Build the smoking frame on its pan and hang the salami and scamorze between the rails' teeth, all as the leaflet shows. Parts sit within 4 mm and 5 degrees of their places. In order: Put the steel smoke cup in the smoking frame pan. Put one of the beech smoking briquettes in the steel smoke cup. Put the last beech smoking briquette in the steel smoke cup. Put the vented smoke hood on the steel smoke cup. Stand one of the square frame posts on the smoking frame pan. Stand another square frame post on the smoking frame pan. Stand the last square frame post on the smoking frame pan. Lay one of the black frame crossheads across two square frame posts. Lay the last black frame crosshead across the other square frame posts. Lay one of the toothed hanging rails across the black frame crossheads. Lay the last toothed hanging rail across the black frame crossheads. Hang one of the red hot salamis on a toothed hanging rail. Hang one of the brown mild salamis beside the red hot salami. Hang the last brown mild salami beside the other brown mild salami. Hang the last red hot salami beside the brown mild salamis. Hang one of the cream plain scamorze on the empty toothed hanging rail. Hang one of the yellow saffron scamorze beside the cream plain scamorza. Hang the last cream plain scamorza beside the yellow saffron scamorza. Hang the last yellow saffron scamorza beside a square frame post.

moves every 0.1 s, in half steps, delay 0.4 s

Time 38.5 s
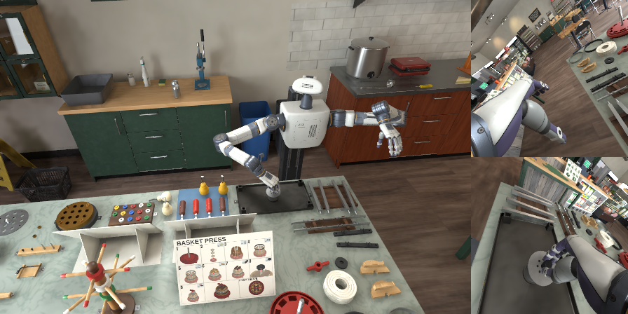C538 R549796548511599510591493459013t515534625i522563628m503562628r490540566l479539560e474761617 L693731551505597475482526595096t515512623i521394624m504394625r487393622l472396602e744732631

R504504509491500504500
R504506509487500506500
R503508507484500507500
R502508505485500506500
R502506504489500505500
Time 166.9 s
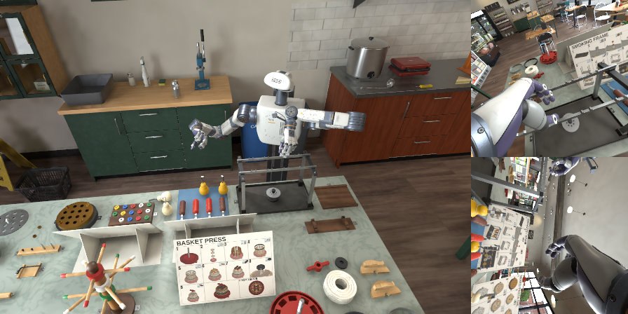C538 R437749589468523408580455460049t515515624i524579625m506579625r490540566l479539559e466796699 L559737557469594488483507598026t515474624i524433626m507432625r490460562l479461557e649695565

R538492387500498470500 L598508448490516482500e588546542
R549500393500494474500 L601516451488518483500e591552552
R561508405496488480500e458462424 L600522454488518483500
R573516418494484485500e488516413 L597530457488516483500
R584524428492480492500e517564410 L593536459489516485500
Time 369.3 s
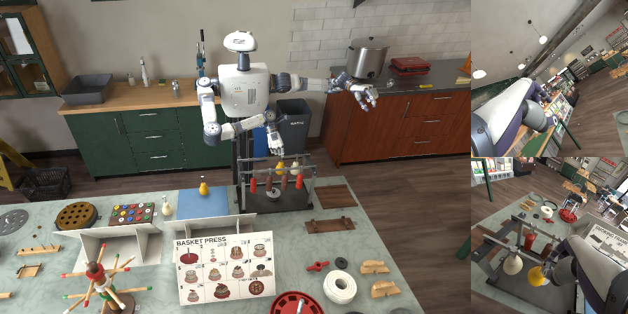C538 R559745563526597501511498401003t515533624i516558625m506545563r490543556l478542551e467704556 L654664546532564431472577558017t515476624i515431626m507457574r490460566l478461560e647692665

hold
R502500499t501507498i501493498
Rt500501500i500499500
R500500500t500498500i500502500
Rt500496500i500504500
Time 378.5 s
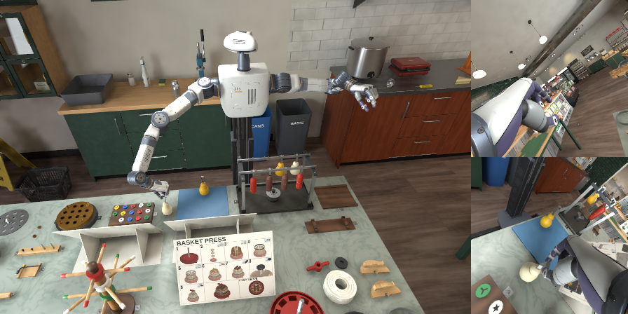C538 R396783524500600500589500546003t515533624i517558625m507545564r490541557l478541551e396697576 L654664546532564431472577558017t515476624i515431626m507457574r490460566l478461560e647692665

R540490541496542500500
R544490540496542500500
R552480534496542500500
R566466530496542500500
R580448522493540499500
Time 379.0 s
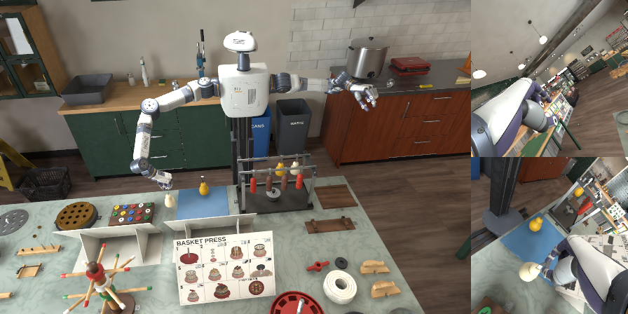C538 R402774531498600498597502523003t515533624i517558625m507545563r490542556l478542551e382686591 L654663547532564430472577558017t515476624i515431626m507457574r490460566l478461560e647692665

R590434515493536499500
R595426507495534498500
R596420499497530497500
R592420497497528497500
R589420494496524500500
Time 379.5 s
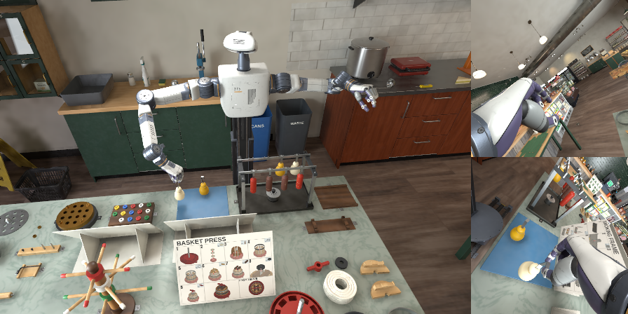C538 R417766538496600494599503489003t515533624i517558625m507545563r490542556l478542551e373681608 L653663546532564430472577558017t515476624i515431626m507457574r490460566l478461560e647692665

R590418491496522500500t503515495i501487495r500501499
R591416488496520500500e511482465
R590418487497520497500e518476457
R588420487497520497500
R591420488497520497500
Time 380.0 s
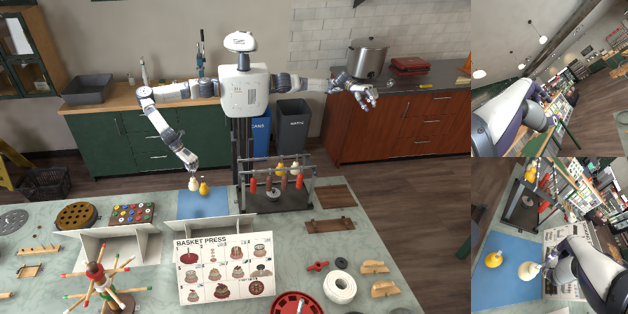C538 R439747538495599491594502466003t515533624i517558625m507545563r490542556l478542551e372678612 L654663546532564431472577558017t515476624i515431626m507457574r490460566l478461560e647692665

R591420488497520499500
R594422489497522499500
R597426492497524499500e551456421
R599430496498524496500e561454421
R601434497498526496500e570446421
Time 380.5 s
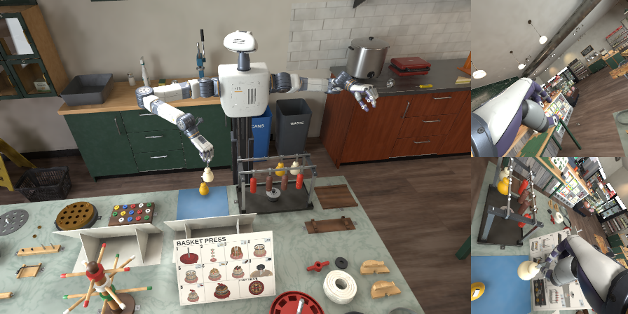C538 R461727535495599488587499451003t516533624i516558625m507545563r490543556l478542551e376673601 L654664546532564431472577558017t515476624i515431626m507457574r490460566l478461560e647692665

R606440502498530496500
R610446506499532498500
R612458512503536497500
R613470518502538495500
R607488525504540494500e623460437
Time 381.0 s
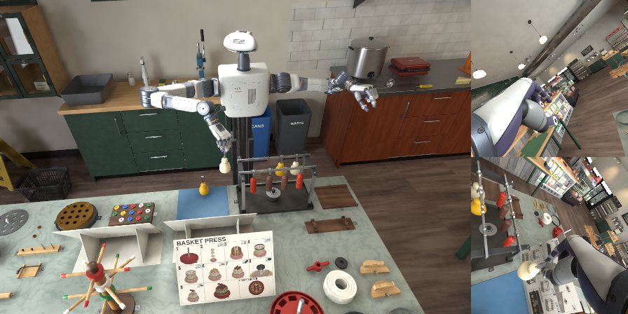C538 R485710533494599488575497434003t516533624i516558625m507545563r490543556l478542551e388663583 L654664546532564431472577558017t515476624i515431626m507457574r490460566l478461560e647692665

R602502529504542494500e625464447
R595512533506542493500e628472457
R592518536506542493500e626484464
R590524537506540493500e628492472
R590532537506540493500
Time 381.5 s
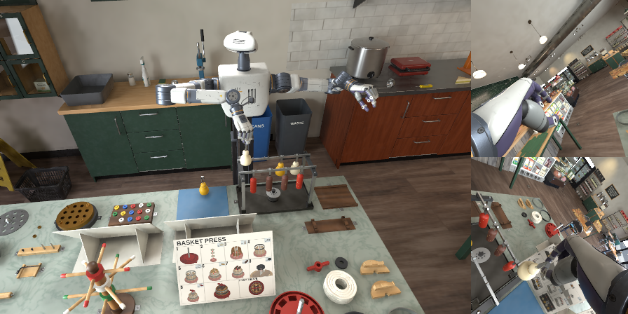C538 R511703537494599492552496414003t516533624i516558625m507545563r490543556l478542551e415651564 L654663546532564431472577558017t515476624i515431626m507457574r490460566l478461560e647692665

R578548533504534494500t500515495m500501499
R557572530502526495500
R529592522503516497500
R509598516e536548488
R497592514
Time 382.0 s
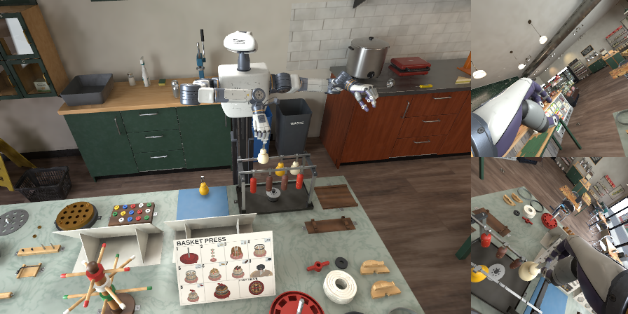C538 R534709546498600498519499402003t516533624i516558625m507545563r490543556l478542551e446648556 L654664546532564431472577558017t515476624i515431626m507457574r490460566l478461560e647692665

R495582519
R497570523
R500560524
R500544520
R499524512
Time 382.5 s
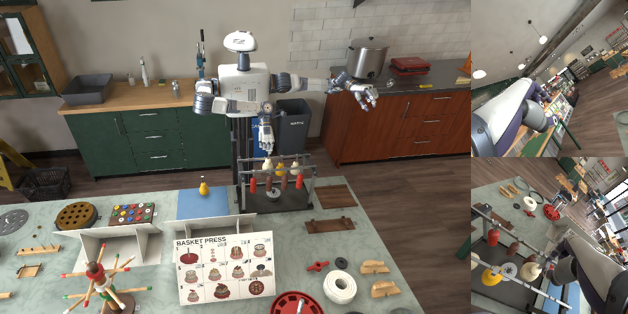C538 R539731551499600500510500400003t515533624i516558625m507546562r490543556l478542551e460658553 L653663546532564431472577558017t515476624i515431626m507457574r490460566l478461560e647692665

hold
hold
hold
hold
hold
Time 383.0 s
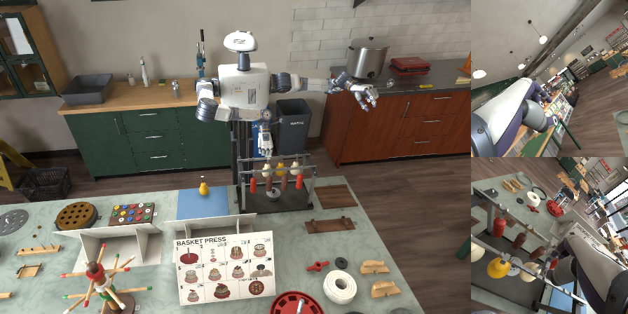C538 R539742555500600500510500400003t515533624i516558625m507546562r490543556l478542551e463666552 L654664546532564431472577558017t515476624i515431626m507457574r490460566l478461560e647692665

hold
hold
R498498510e505492502
R496498521501500502500
R497498528
R497500528501500502500
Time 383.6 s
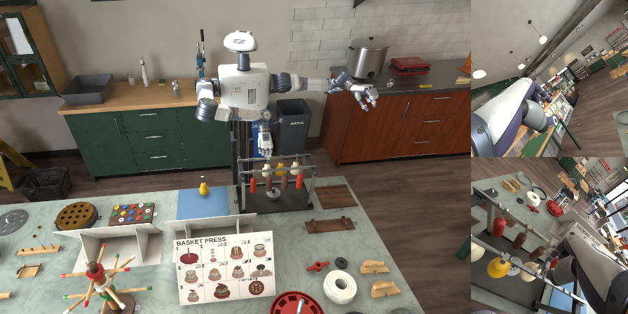C538 R539742555500600500510500401003t515533624i516558625m507546562r490543556l478542551e463666552 L654664546532564431472577558017t515476624i515431626m507457574r490460566l478461560e647692665

R498502521
R499506512
R500510504
R499512503
R501514502
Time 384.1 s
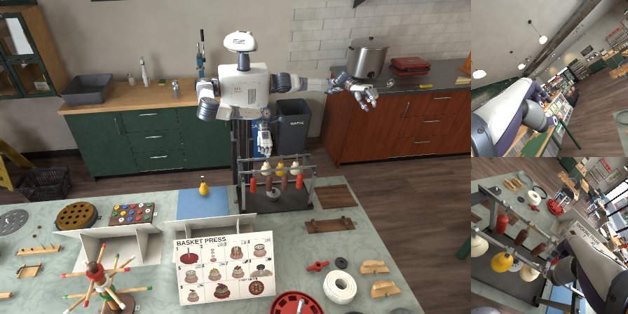C538 R539742559499600500510500401003t515533624i516558625m507546562r490543556l478542551e465666552 L654663546532564431472577558017t515476624i515431626m507457574r490460566l478461560e647692665

R500514500
R500514500
R501512497t503515495
R501508497
hold
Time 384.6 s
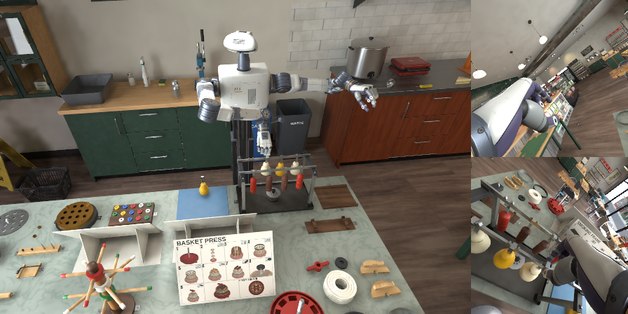C538 R538744561498600500510501400003t515533624i516558625m507546562r490543556l478542551e466667552 L654663546532564431472577558017t515476624i515431626m507457574r490460566l478461560e647692665

R500502500
hold
hold
hold
Rt501511497i502490497
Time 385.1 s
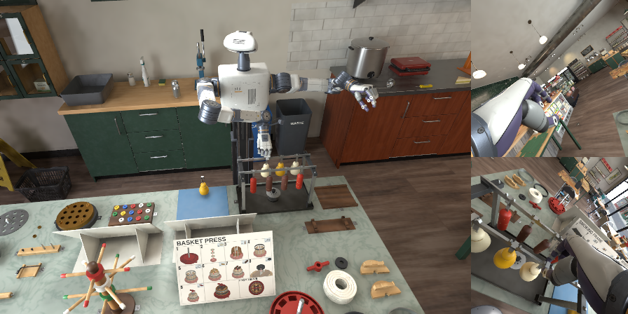C538 R538747561499600500510501401003t516533624i516558625m507546562r490543556l478542551e466669552 L654663546532564431472577558017t515476624i515431626m507457574r490460566l478461560e647692665

Rt500504499i500497499
Rt500499500i500501500
Rt500497500i499503500
Rt500495500i499504500
Rt500492500i500509500m500499505r500498504l501498502
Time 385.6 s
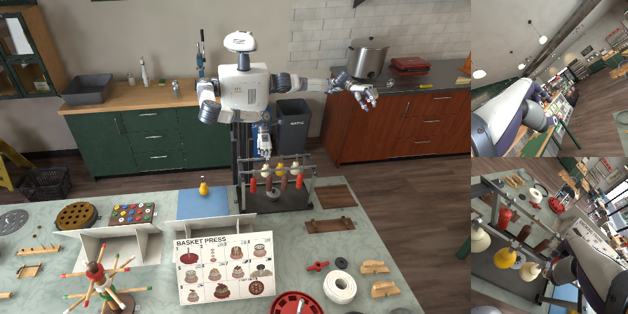C538 R538747561499600500510501400003t516533624i516558625m507546562r490543556l478542551e466669552 L654663546532564431472577558017t515476624i515431626m507457574r490460566l478461560e647692665

Rt500494500i500507500m500498507l500499503
Rm500499508r500498506l500498506
Rm500500504r500500504
Rm499501503r500500504l500500503
Rm499500502l501500502
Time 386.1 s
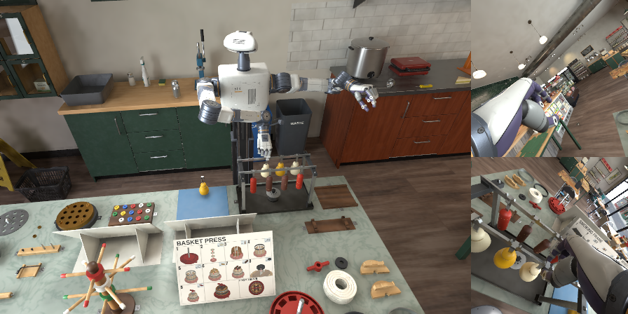C538 R539747561499600500510501401012t516527624i515565625m507545564r490542557l478541552e466669552 L654663546532564431472577558017t515476624i515431626m507457574r490460566l478461560e647692665

R500492500m500500502r500500502
R500480500m500500502r500500502
R499462498499494498500m500500502l500500501e490472502
R501450497496488495500r500499501e481464502
R504456494492478492500e472466501
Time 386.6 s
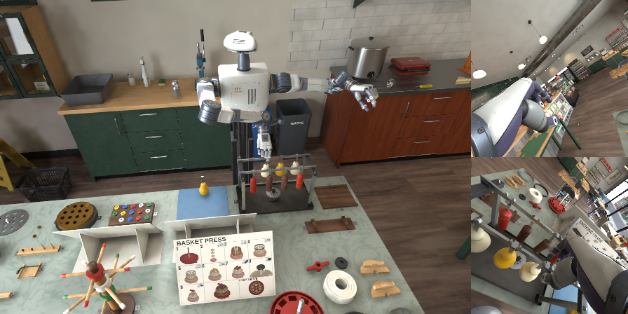C538 R538747561499600500510501401017t516524624i515569625m506544572r490541564l478540558e466669552 L654663546532564431472577558017t515476624i515431626m507457574r490460566l478461560e647692665

R503474492489470490500e465480500
R503486492486464489500e458486499
R503488492485462487500e454490499
R503488492485462487500e452494499
R503488492485462487500e450496500
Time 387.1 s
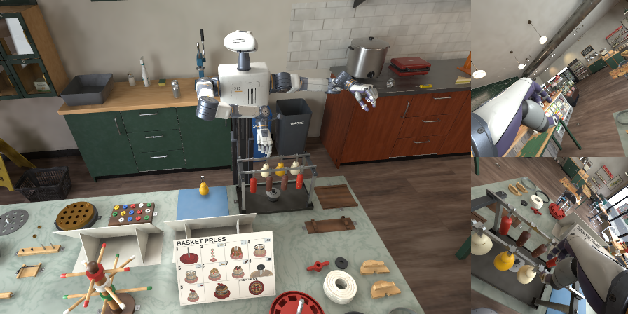C538 R539739560501600498517498402017t516524624i515569625m506544574r490540566l478539559e463663552 L654664546532564430472577558017t515476624i515431626m507457574r490460566l478461560e647692665

R501488493485464487500e446498502
R499490492486464489500e444504503
R496490491486462489500e439504505
R492492491486462489500e431504506
R483494492487462490500e433506512
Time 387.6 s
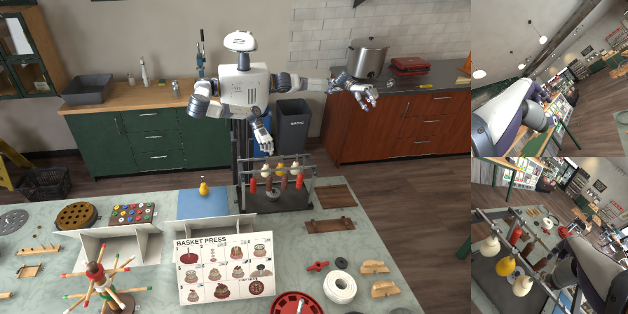C538 R540735558513598488546483413017t516524624i515569625m506544574r490540566l478539559e452661552 L654663546532564430472577558017t515476624i515431626m507457574r490460566l478461560e647692665

R479496492485462491500e425508513
R474494492485462491500e425508518
R471498493486462493500e426512521
R466498493484462494500e428512525
R464500492484462494500
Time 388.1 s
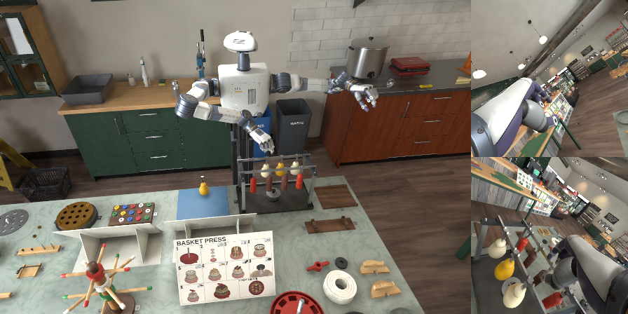C538 R539733556527595483568469434017t516524624i515569625m506544574r490540566l478539559e438662553 L654664546532564431472577558017t515476624i515431626m507457574r490460566l478461560e647692665

R462500493484462494500
R460502494485462496500
R458502494485462496500
R458502494483462496500
R457504492483464496500
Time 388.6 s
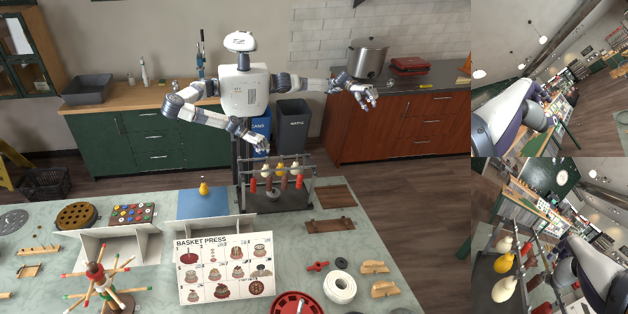C538 R533732554538591481583458463017t516524624i515569625m506544574r490540566l478539559e420664559 L654663546532564430472577558017t515476624i515431626m507457574r490460566l478461560e647692665

R456504493483462496500
R454506494484462498500
R452504495484462498500
R452504495484464498500
R454504494484464498500
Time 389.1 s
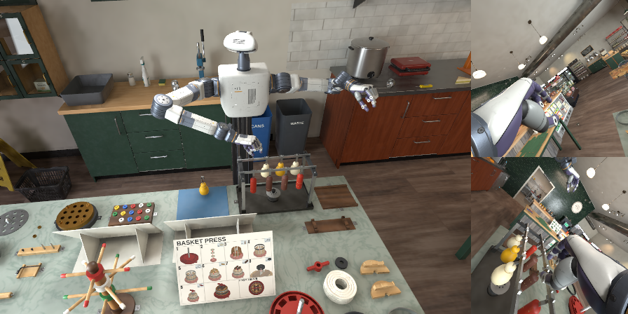C538 R523732552547587482588452497017t516524624i515569625m506544574r490540566l478539559e405669566 L654663546532564430472577558017t515476624i515431626m507457574r490460566l478461560e647692665

R454506494482462499500
R452506495482462499500
R452506495482462499500
R450506496482462499500
R450506496482462499500
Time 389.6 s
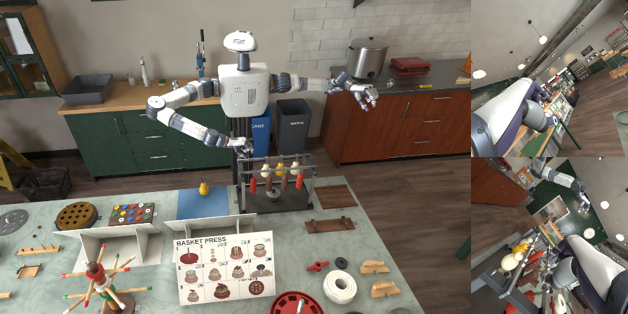C538 R512733551553583485583453531017t516524624i515569625m506544574r490540566l478539559e395675574 L654663546532564430472577558017t515476624i515431626m507457574r490460566l478461560e647692665

R455506496483466501500
R471504498489478500500
hold
hold
R502500499501500502500
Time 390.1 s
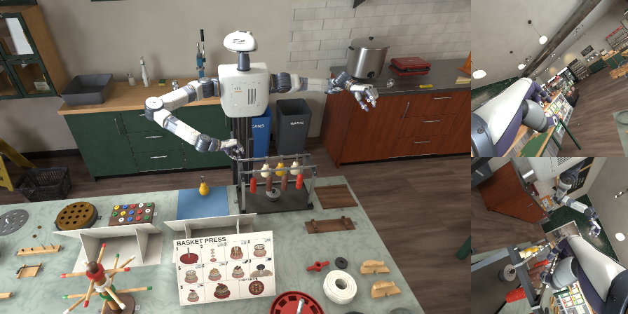C538 R500734550558581490567460562017t516524624i515569625m506544574r490540566l478539559e392677577 L654663546532564431472577558017t515476624i515431626m507457574r490460566l478461560e647692665

hold
hold
R482504499494486501500
R463506496487472499500
R450508496483462501500
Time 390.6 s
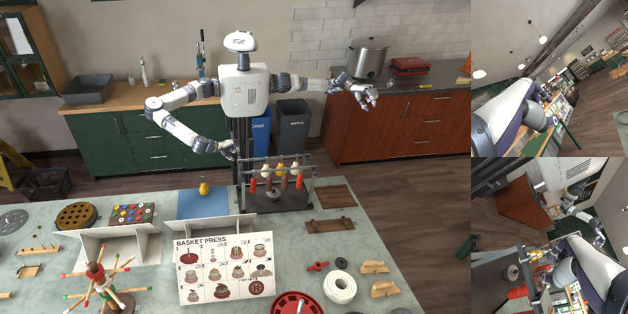C538 R496735550559580492561463570017t516524624i515569625m506544574r490540566l478539559e392677577 L654663546532564431472577558017t515476624i515431626m507457574r490460566l478461560e647692665

R451510498483462501500
R453510497483462501500
R455510498484462503500
R455512498484462503500
R456512500484462503500
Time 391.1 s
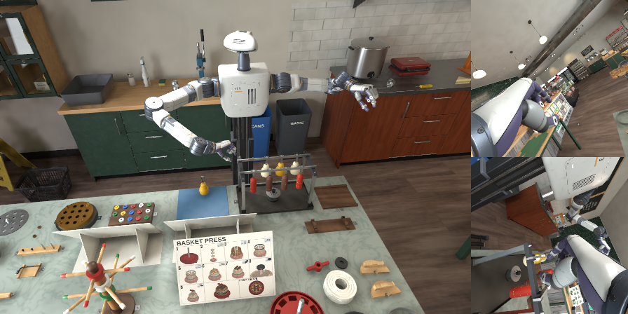C538 R490736550560580495549468581017t516524624i515569625m506544574r490540566l478539559e392677577 L654663546532564431472577558017t515476624i515431626m507457574r490460566l478461560e647692665

R456514500485462505500
R456514500483462505500
R456516500484462507500
R460516502485462506500
R462518503485462506500
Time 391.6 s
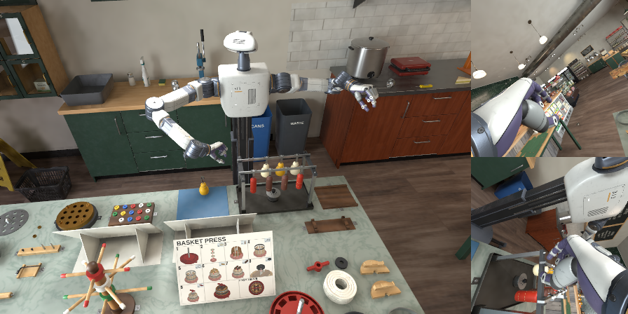C538 R479739549559581503521481596017t516524624i515569625m506544574r490540566l478539559e393677576 L654663546532564431472577558017t515476624i515431626m507457574r490460566l478461560e647692665

R464520503485462506500
R465520505486462508500
R467522506484462509500e509490492
R468522507485462511500e509490492
R471522508485462511500e509492492
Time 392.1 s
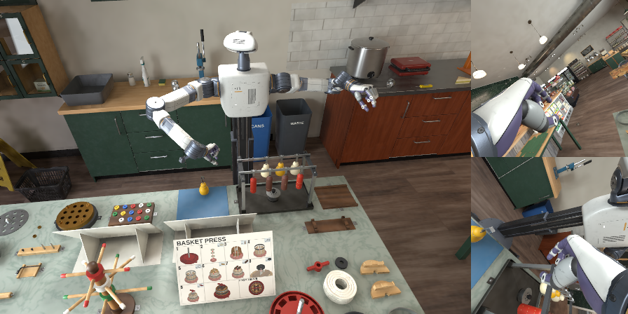C538 R468743550554584510490495599017t516524624i515569625m506544574r490540566l478539559e395676574 L654663546532564431472577558017t515476624i515431626m507457574r490460566l478461560e647692665

R474524509485462511500e511492491
R478526510485462511500e511492491
R481528511486464513500e509498492
R481526513487464515500e509498492
R484528514487464515500
